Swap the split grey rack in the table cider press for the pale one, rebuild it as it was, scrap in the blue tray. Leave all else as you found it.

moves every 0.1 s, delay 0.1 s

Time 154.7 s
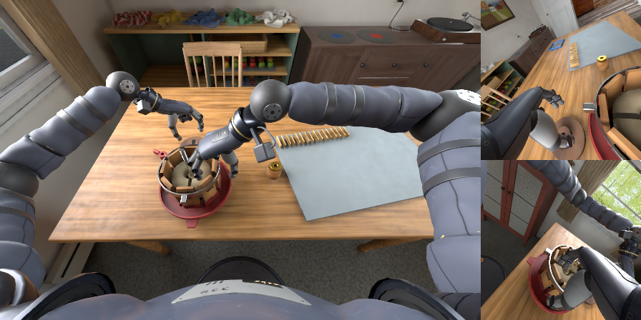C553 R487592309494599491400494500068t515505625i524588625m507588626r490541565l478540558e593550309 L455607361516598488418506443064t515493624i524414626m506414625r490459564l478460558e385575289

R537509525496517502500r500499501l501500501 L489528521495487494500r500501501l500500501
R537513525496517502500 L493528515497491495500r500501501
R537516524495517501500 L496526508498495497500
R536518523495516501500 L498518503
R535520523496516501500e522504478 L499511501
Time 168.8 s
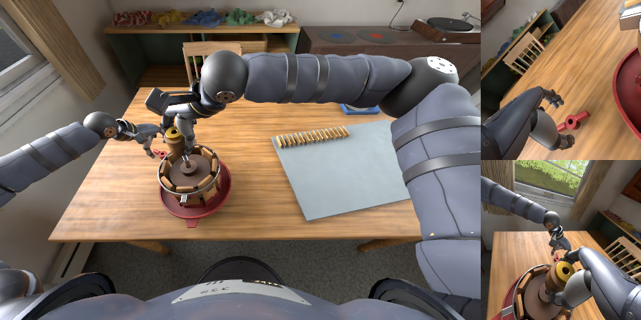C553 R462578322479597485427495568045t515513624i523573626m507573626r490543556l478542551e572539316 L421627359500600500461500408064t515493625i523414626m506414625r490460566l478460560e371571269

R500503500
R500504500
R500504500
R500504499
R500503499
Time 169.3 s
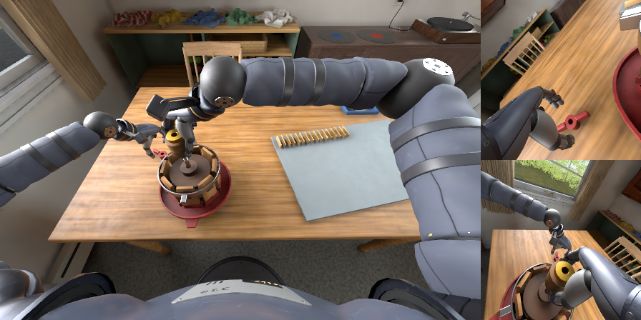C553 R462581322480597485426495568045t516513625i523573626m506573625r490543556l478542551e571540316 L421627359500600500461500408064t515493625i523414626m506414625r490460566l478460560e371571269

hold
hold
hold
R501502500499500501500 L501504500500502500500t500493500i500504500m500505500
R501506501498500502500t500516498i500493499 L502509500500504501500t500491500
R502509501498500502500 L501516500500503501500t500496500i500504500m500505500
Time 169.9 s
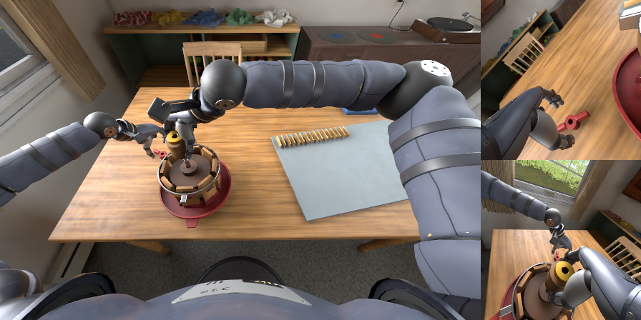C553 R462582322479597485426495568045t516513625i523573626m506573625r490543556l478542551e572541316 L422627359501600500460500408062t515491625i523415626m506415625r490460566l478460560e371572269

R502511501498500501500e503507500 L501520500500502500500t500497500i500505500m500505500
R500513500e503504500 L500518499t500498500
R500515500 L500512499i500501500m500501500
R500516499 Lt500493499i500503499m500503499r500500499l500500499
R500516500 Lt500498500i500502500m500501500r499500500l500501500
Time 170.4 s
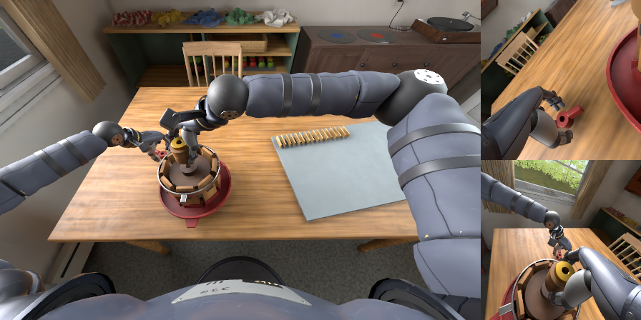C553 R463588322478596482427496568045t516513624i524573626m506573625r490543556l478542551e573545316 L422636359500600500457500410048t515484625i523421626m506422625r490460566l478460560e372574269

R500516500 Lt500494499i500505499m500504499r500500499l501500499
R500515500 L500500500t500503500i501500500m500500501r500500501l501500500
R500512499 Li500499500
R500509500
R501505500
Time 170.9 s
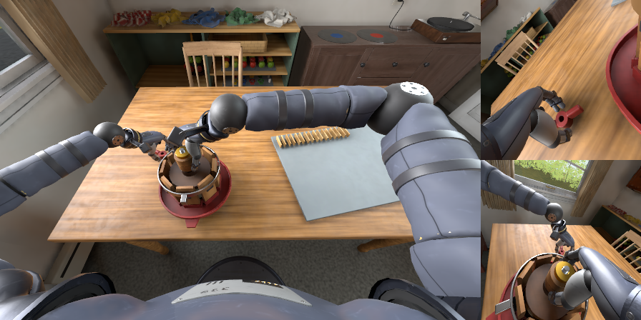C553 R462597322478596482427496568045t516513624i524573626m506573625r490543556l478542551e573550316 L422636359500600500457500410044t515482624i524424625m506423625r490460566l479461559e372575269

R501501500
hold
hold
Rt499508499i499497499m500496499 Lt500495500i500504500m500506499
Rt500501500i500500501m500500501
Rt500499500i500501500m500501500 Lt500495500i500504500m500505500
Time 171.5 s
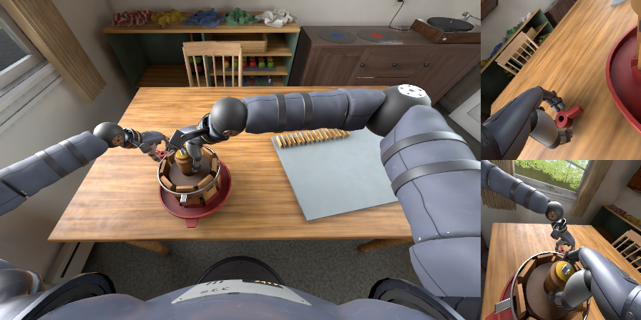C553 R462598322478596482427495568046t516513624i524573626m506573625r490543556l478542551e573551316 L422636359500600500457500410041t515481624i523425625m506426625r490460566l479461559e372575269

Rt500497500i500502500m500503500 Lt500496500i500504500m500504500
R500501500t500496500i500504499m500504499 Lt500496500i500504500m500504500
Rt500493500i500512500m500510500r500499502l500499501 Lt500501500i500504500m500505500
Rt500493500i500513500m500512500r500500504l501498505 Li500504500m500504500
Rt500497500r500499504l500499504 Li500504500m500504500
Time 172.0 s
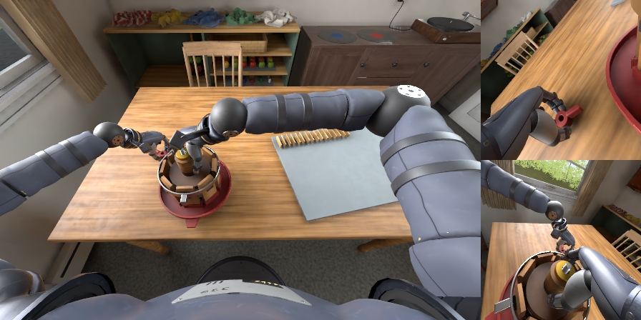C553 R463598322478596482427496568061t516506625i524583626m506582625r490543557l478541551e573551316 L422636359500600500457500410030t515478624i523432625m506433625r490460566l479461559e372575269

Rl501498504 Li500504500m500505500
Rr500497504l500499504 Li500504500
Rr500498504l501499504 Li500504500m500499500
Rr500499504l500500503 Li500504500
Li500502500
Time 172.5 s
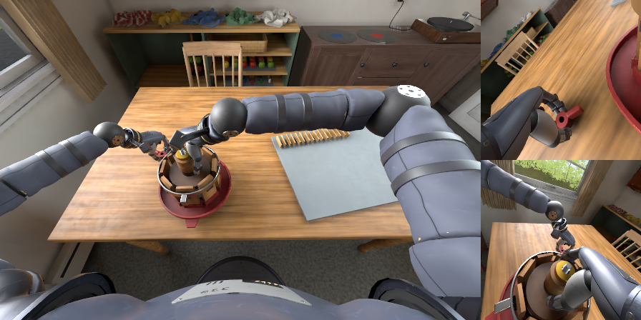C553 R462598322478596482427495568069t516505624i524589626m506588625r490540564l479539558e573551316 L422636359500600500457500410028t515480624i523437625m506436625r490460566l479461559e372575269

Rt499501500i499500500r500500502 Lt501491499i500502499m500505499r500500499
Lt501485497i499504498m500508497r500500497l500500497
Lt501489498i499503499m500506498
R500497500 Lt501489498i499506498m500505498r500500497
R500491500 Lt501487497i499507498m500506498r500500497l501499498
